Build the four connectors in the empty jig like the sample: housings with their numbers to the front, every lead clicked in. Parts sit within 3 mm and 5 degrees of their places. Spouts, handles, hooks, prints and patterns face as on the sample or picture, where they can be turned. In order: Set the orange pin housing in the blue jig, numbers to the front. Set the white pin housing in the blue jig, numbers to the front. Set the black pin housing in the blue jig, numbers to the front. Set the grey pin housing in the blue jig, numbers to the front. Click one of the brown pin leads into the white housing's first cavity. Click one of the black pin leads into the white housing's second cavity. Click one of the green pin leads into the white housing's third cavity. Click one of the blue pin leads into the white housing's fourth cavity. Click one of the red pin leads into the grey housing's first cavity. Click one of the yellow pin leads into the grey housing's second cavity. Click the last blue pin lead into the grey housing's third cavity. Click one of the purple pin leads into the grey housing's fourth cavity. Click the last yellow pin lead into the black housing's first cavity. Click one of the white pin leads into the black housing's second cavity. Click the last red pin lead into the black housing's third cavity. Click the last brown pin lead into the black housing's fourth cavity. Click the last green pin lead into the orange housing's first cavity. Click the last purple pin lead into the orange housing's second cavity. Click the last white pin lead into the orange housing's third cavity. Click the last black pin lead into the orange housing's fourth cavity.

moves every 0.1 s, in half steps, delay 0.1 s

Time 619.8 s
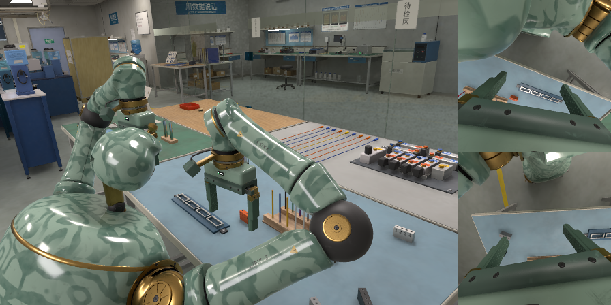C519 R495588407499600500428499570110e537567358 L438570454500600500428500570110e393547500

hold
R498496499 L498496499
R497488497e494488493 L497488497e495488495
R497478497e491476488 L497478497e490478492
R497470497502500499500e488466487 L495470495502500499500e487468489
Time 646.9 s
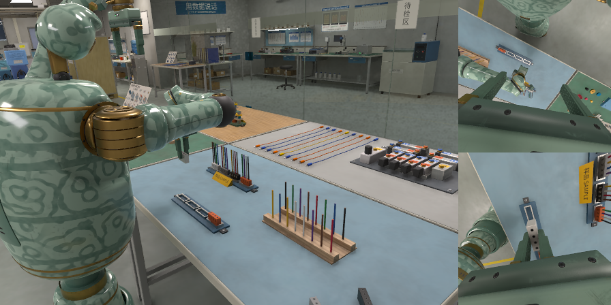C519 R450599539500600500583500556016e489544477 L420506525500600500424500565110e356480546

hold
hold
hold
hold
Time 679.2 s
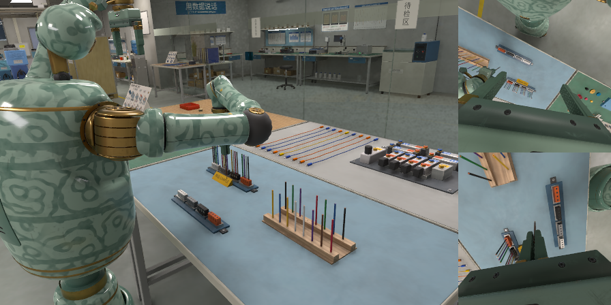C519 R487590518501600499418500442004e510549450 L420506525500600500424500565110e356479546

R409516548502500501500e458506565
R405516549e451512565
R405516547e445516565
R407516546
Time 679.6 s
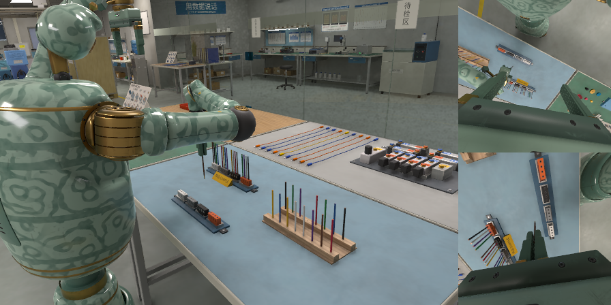C519 R467594528500600500418500442004e500551465 L420506525500600500424500565110e356479546

R411522547
R418530543
R443542528
R474548511e480520510
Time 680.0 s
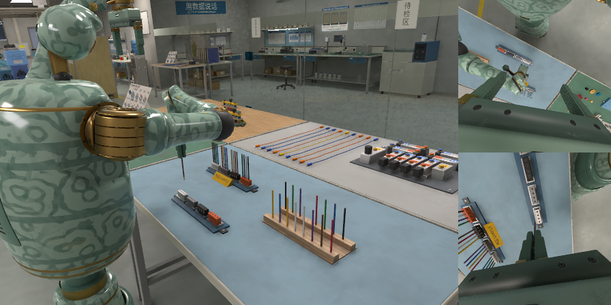C519 R449598537500600499418500442004e486554478 L420506525500600500424500565110e356480546

R492536502e496512499
R500518500
hold
hold
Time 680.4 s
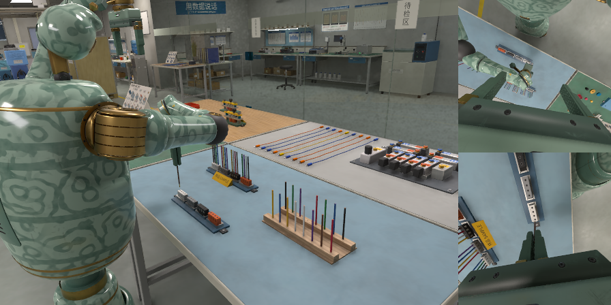C519 R443607540500600500418500442004e483557480 L420506525500600500424500565110e356480546

hold
hold
hold
R499508498
R499514496
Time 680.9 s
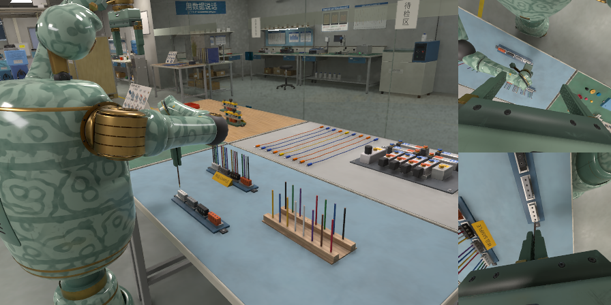C519 R443607540500600500418500442004e483558479 L420506525500600500424500565110e356480546

R499514496
R499512498
R500512500
R498514501
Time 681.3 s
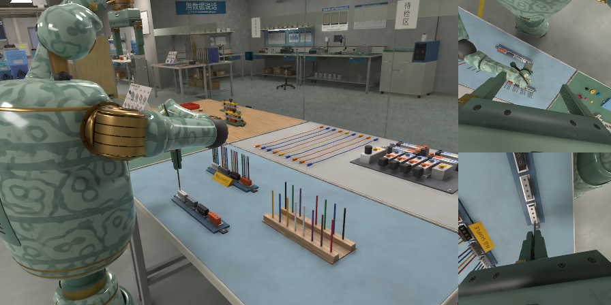C519 R443611540500600500418500442004e483560479 L420506525500600500424500565110e356480546

R498518499
R499518498
R499514498
R500510500
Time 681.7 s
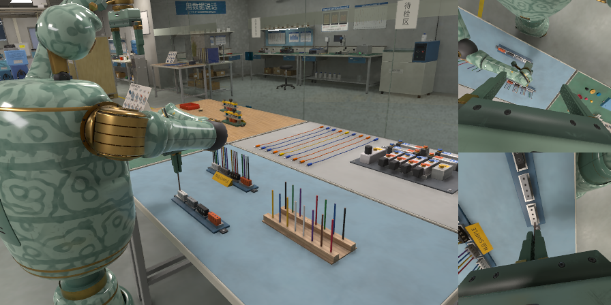C519 R443614540501600500418501442004e482562479 L420506525500600500424500565110e356480546

hold
hold
hold
R499504498
R499502498501500502522
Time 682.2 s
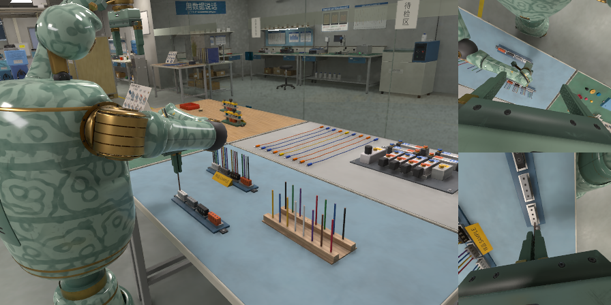C519 R443614540501600500418501442004e482562479 L420506525500600500424500565110e356480546

R500500500
R500498500
hold
hold
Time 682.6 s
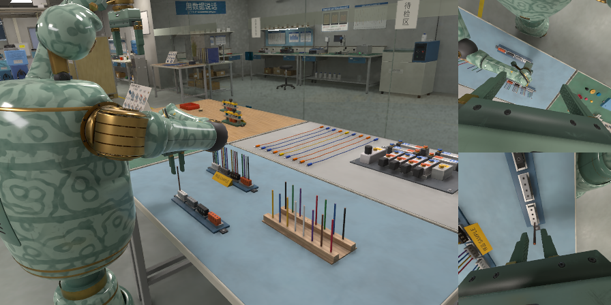C519 R443614540500600500418500442026e483562478 L420506525500600500424500565110e356480546

hold
hold
R500478500
R503456497
R522442490
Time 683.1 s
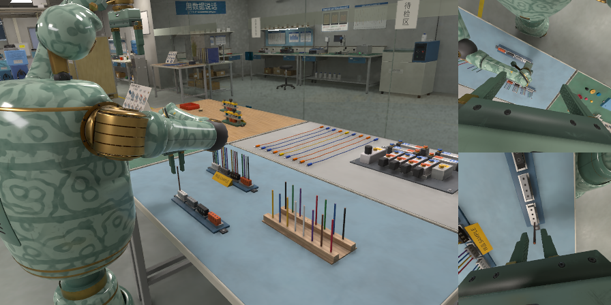C519 R443612540500600500418500442026e483561479 L420506525500600500424500565110e356480546

R545438482
R571458472
R590484465
R599498460498500499500
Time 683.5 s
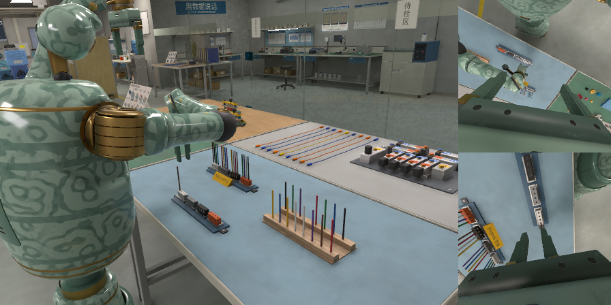C519 R453601536500600501418500442026e491554474 L420506525500600500424500565110e356480546

R599502460
R598502463
R598500463
R599500460
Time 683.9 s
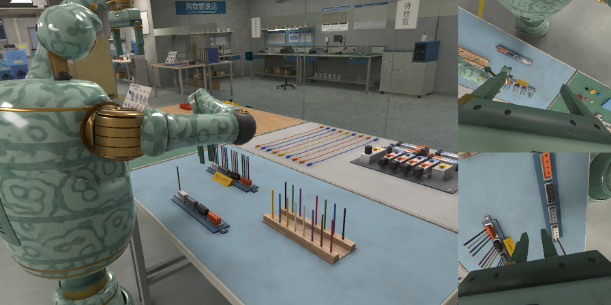C519 R475601528500600500418500442026e503552461 L420506525500600500424500565110e356480546

R597502461
R598502463
R597500461
R597500461
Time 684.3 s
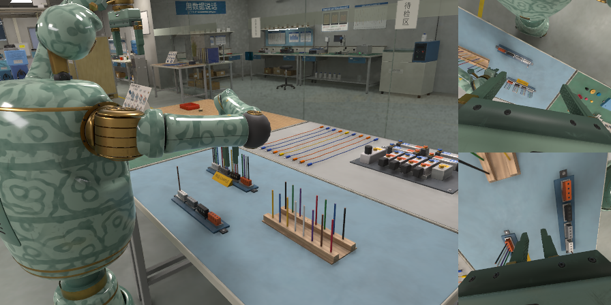C519 R497601519500600500418500442026e511550448 L420506525500600500424500565110e356480546

R598500463
R598500463
R600502462
R595506462498500499500
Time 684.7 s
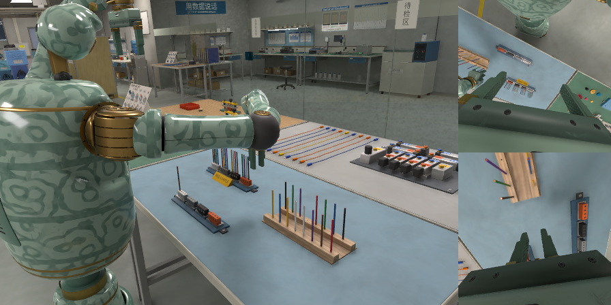C519 R520601511500600500418500442026e515548438 L420506525500600500424500565110e356480546

R588514466
R562530477
R530542488
R509534495
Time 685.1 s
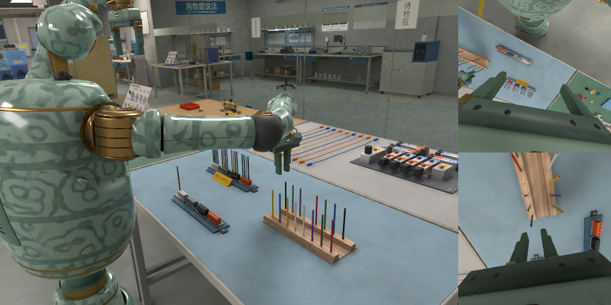C519 R538605504499600500418499442026e515549435 L420506525500600500424500565110e356480546

R502518499
hold
hold
hold
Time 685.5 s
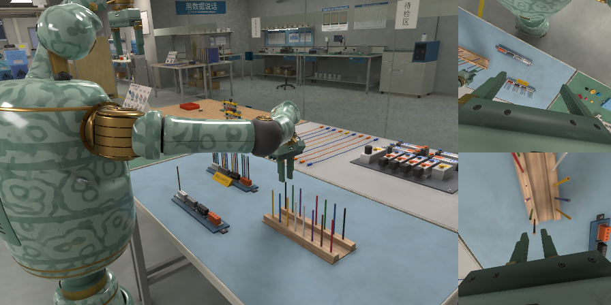C519 R539610503500600500418500442026e515551435 L420506525500600500424500565110e356480546

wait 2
R499516498
R501532498
R502534499
R500528500
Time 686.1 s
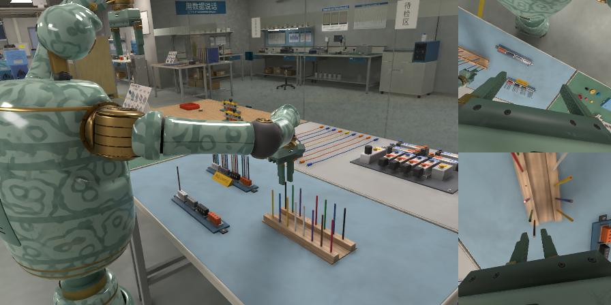C519 R540614503500600500418500442026e515553435 L420506525500600500424500565110e356480546

R500516500
R499506498
hold
hold
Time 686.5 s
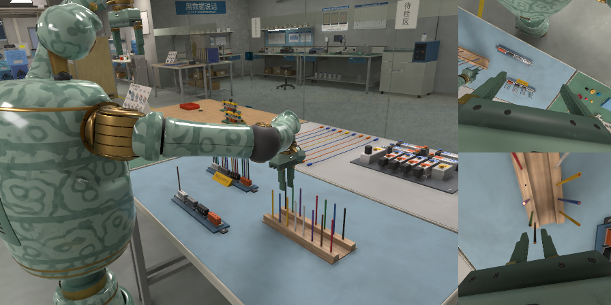C519 R540618503500600500418500442026e514555436 L420506525500600500424500565110e356480546

R500498500500500500474
hold
R498498501
hold
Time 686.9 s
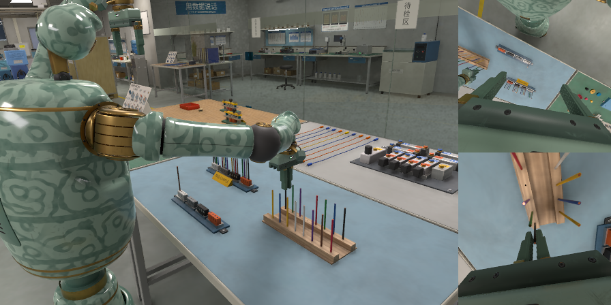C519 R540618503500600500418500442004e514555436 L420506525500600500424500565110e356480546

hold
hold
R500480500
R496458501
R481442505
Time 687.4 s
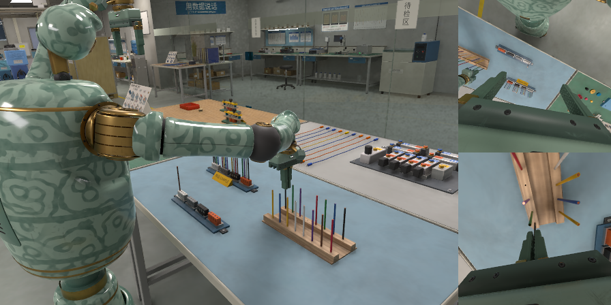C519 R540617503500600499418500442004e514554436 L420506525500600500424500565110e356480546

R460436513
R432454523500500500500
R409478531
R402490535
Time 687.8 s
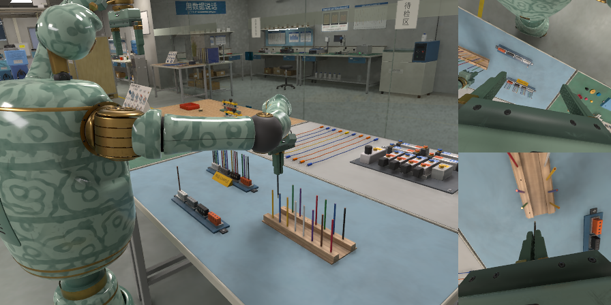C519 R531605506501600500418500442004e515549435 L420506525500600500424500565110e356480546

R400492536501500502500
R400492536
R400492536
R400492536
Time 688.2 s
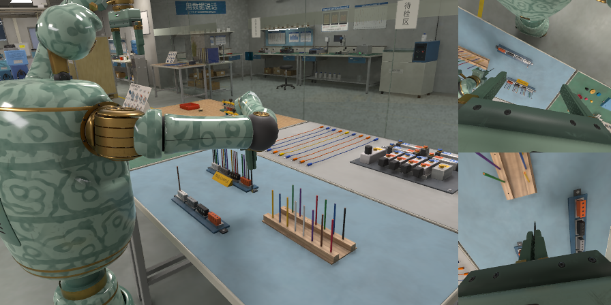C519 R509603514501600500418500442004e513550442 L420506525500600500424500565110e356480546

R402494535
R402494535
R400492536
R400492536502500501500
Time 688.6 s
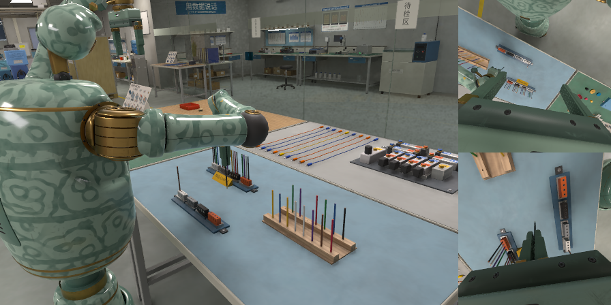C519 R487601522501600499418500442004e508551453 L420506525500600500424500565110e356480546

R400492536
R402492535
R402494535
R406500534e443512557
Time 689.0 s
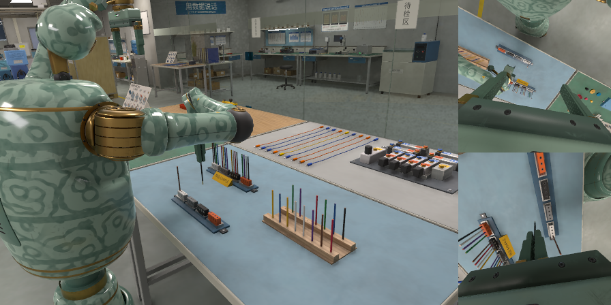C519 R465600530500600500418500442004e499552467 L420506525500600500424500565110e356480546

R409510531
R437528521
R470542510
R490534503
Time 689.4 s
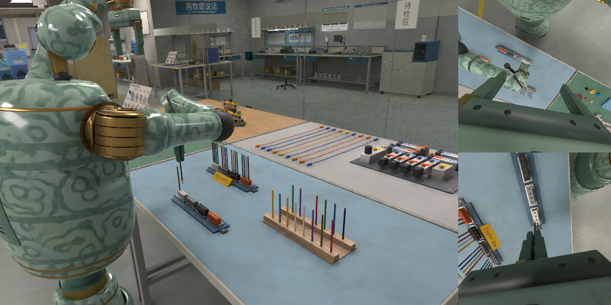C519 R446603537501600499418500442004e487555477 L420506525500600500424500565110e356480546

R498518499
R499506498
hold
hold
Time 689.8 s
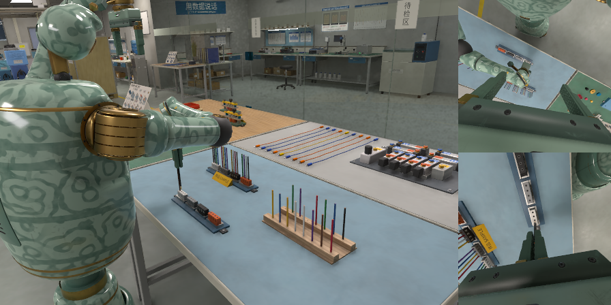C519 R445608537500600500418500442004e486558477 L420506525500600500424500565110e356480546

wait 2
R500506500
R502512499
R499512498
R499510498
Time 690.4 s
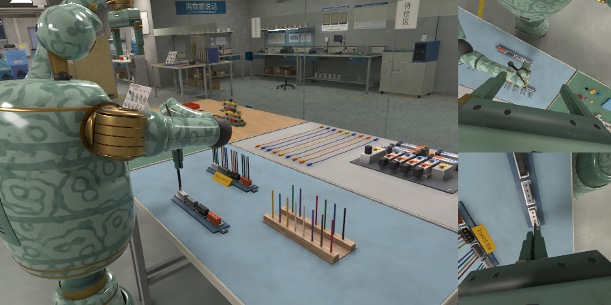C519 R445609537500600500418500442004e486559477 L420506525500600500424500565110e356480546

R500512500
R500516500
R499518498
R499518498
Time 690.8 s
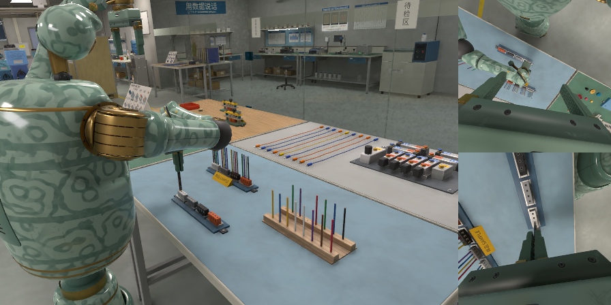C519 R445612537500600500418500442004e485561477 L420506525500600500424500565110e356480546

R500514500
R500510500
hold
hold
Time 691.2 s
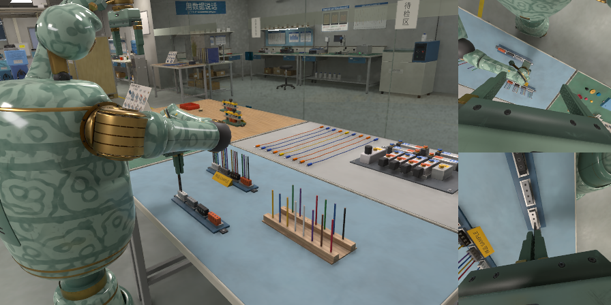C519 R445614537500600500418500442004e485562477 L420506525500600500424500565110e356480546

R500506500
R499502498500500500522
R499500498
hold
hold
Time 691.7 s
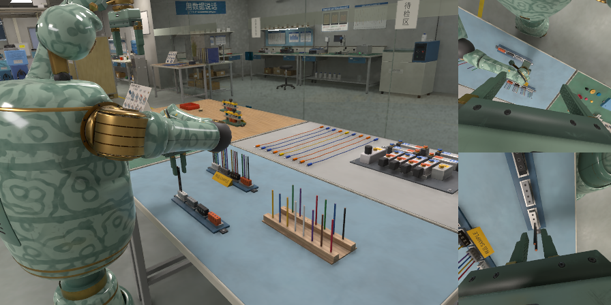C519 R445614537500600500418500442026e485562477 L420506525500600500424500565110e356480546

hold
hold
R500478500
R504456499
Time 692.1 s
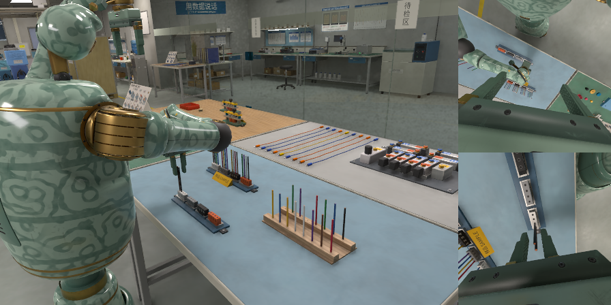C519 R445614537500600500418500442026e485562476 L420506525500600500424500565110e356480546

R524440489
R548438479
R576458467
R595484460
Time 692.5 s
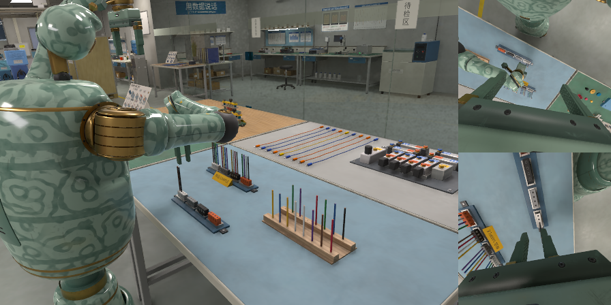C519 R453601534500600501418501442026e491555474 L420506525500600500424500565110e356480546

R600498458
R600502458
R599502459
R599500459
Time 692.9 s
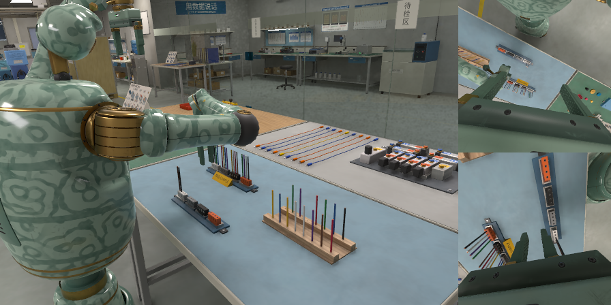C519 R475601525500600501418500442026e504552460 L420506525500600500424500565110e356480546

R600500456
R602500457
R600500458498500499500
R600500456
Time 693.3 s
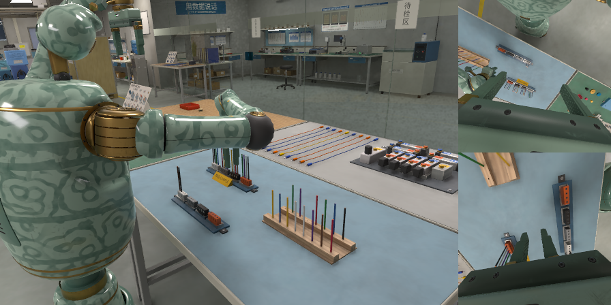C519 R498601516500600501418500442026e512551446 L420506525500600500424500565110e356480546

R599500459
R599500459
R600500458
R600500458
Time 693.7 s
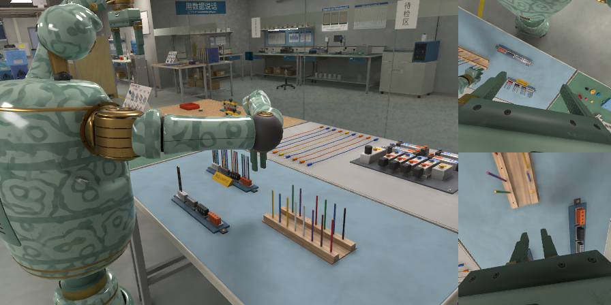C519 R521601506500600500418500442026e515548434 L420506525500600500424500565110e356480546

R599504459
R591512463
R565530472
R535544484
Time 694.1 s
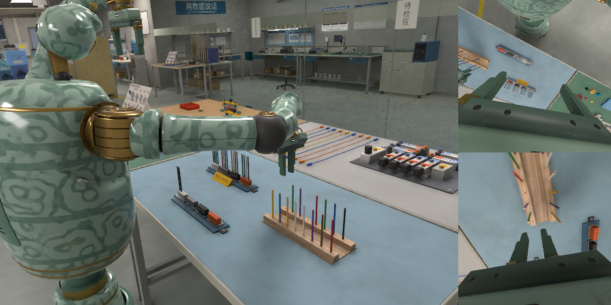C519 R540602498499600500418500442026e517547429 L420506525500600500424500565110e356480546

R513536494
R502518499499500498500
R498506501
hold
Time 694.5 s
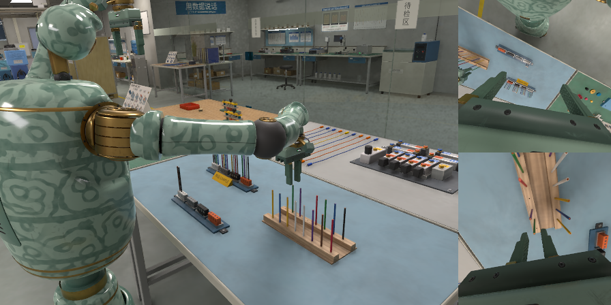C519 R544610496500600500418500442026e516550429 L420506525500600500424500565110e356480546

hold
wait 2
R502516499
R502532499
R500536500
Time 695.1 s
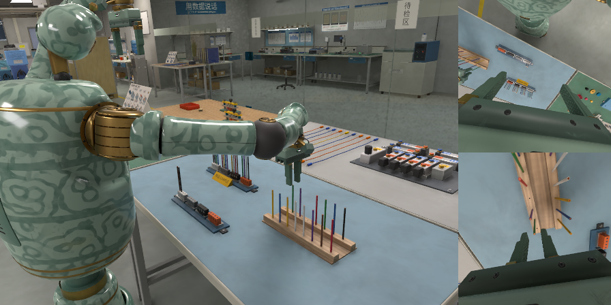C519 R545611496500600500418500442026e516551429 L420506525500600500424500565110e356480546

R500530500
R499518498
hold
hold
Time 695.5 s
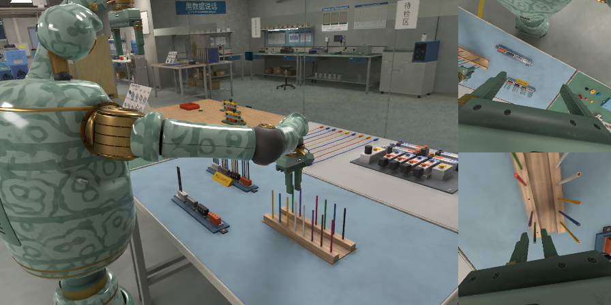C519 R545618496500600500418500442026e515555430 L420506525500600500424500565110e356480546

R500498500500500500474
hold
hold
hold
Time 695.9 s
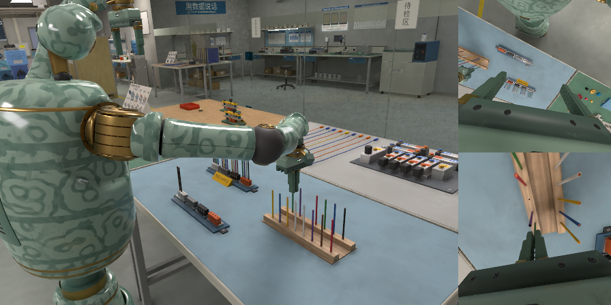C519 R545618496500600500418500442004e515555430 L420506525500600500424500565110e356480546

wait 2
R498480501
R494458502
R479440508
R457436516
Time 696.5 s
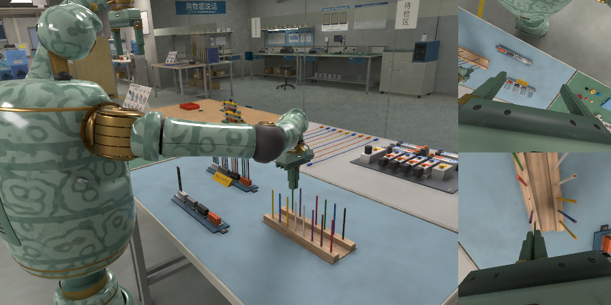C519 R544614497500600500418500442004e516552430 L420506525500600500424500565110e356480546

R428456526
R408480535
R401490540
R398492538
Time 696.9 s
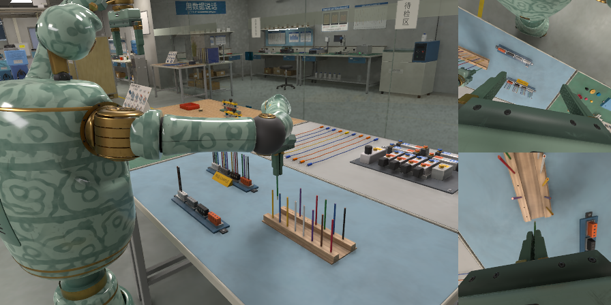C519 R530604502501600500418501442004e516549431 L420506525500600500424500565110e356480546

R397492539
R397492541
R397494541
R397494541502500501500
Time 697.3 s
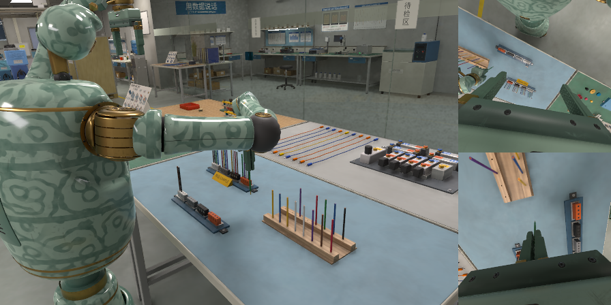C519 R508602511501600499418500442004e514550439 L420506525500600500424500565110e356480546

R398492538
R398492538
R399494540
R401494540
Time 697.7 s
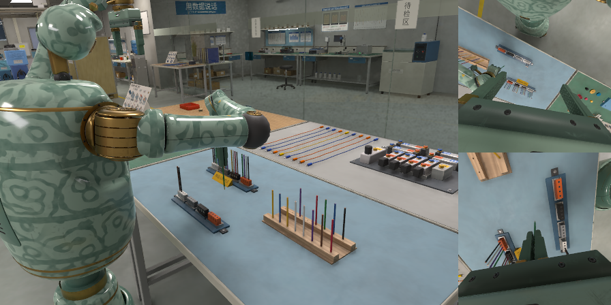C519 R485601520501600500418501443004e509551452 L420506525500600500424500565110e356480546

R398492538
R400492538
R401498540
R406508536
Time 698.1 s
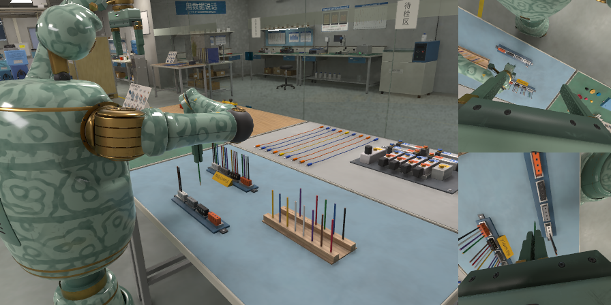C519 R465600528501600500418500442004e499552467 L420506525500600500424500565110e356480546

R432528525
R466542511e473538514
R488536503
R498520501
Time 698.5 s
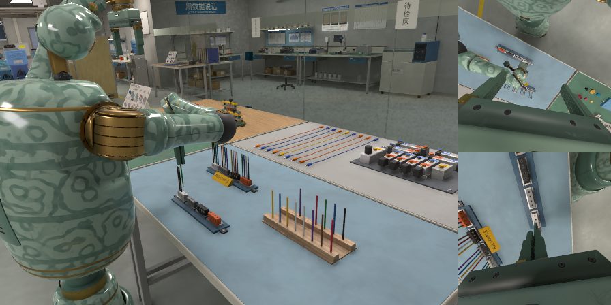C519 R448604535501600499418500443004e489556475 L419506525500600500424500565110e356480546

hold
hold
hold
hold
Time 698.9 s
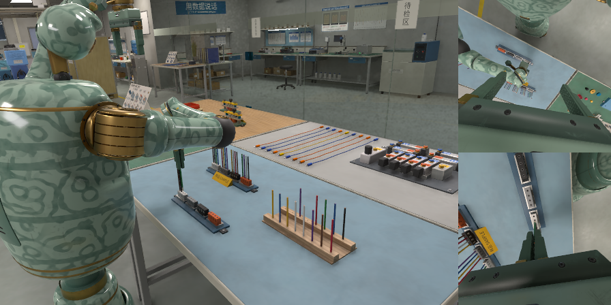C519 R447608535501600500418500442004e488559475 L420506525500600500424500565110e356480546

hold
R500506500
R500512500
R498514499
R498512499
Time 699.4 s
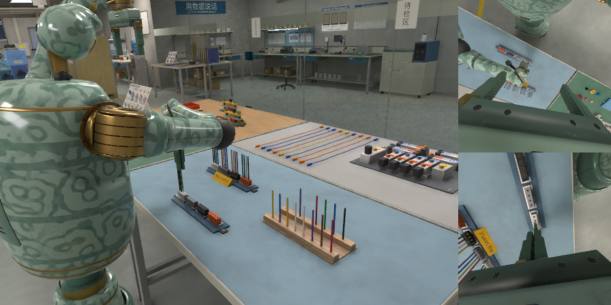C519 R447609535501600500418500442004e488559475 L420506525500600500424500565110e356480546

R499514498
R499516498
R500518500501500502500
R500518500
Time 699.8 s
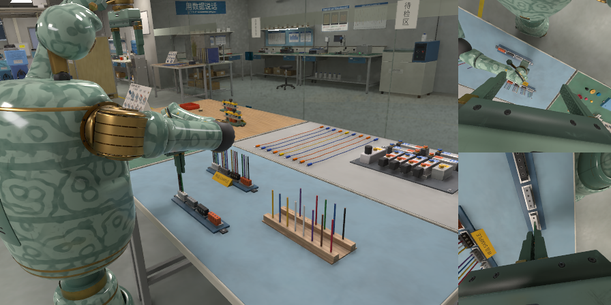C519 R447613535501600500418501442004e488561475 L420506525500600500424500565110e356480546

R498514501
R498512499
hold
hold
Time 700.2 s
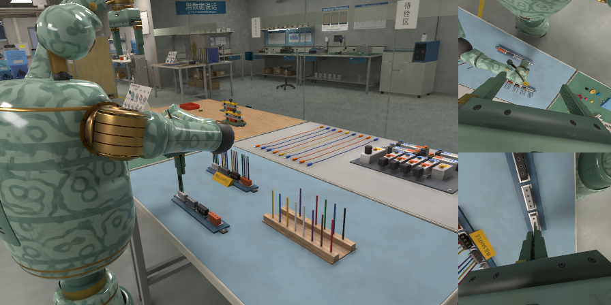C519 R447614535500600500418500443004e487562475 L420506525500600500424500565110e356480546

R500506500
R500502500500500500522
R498500501
R498498499
hold
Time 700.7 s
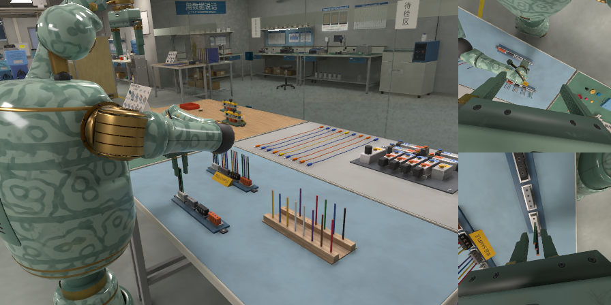C519 R447614535501600500418500442026e487562475 L420506525500600500424500565110e356480546

hold
hold
hold
R500480500
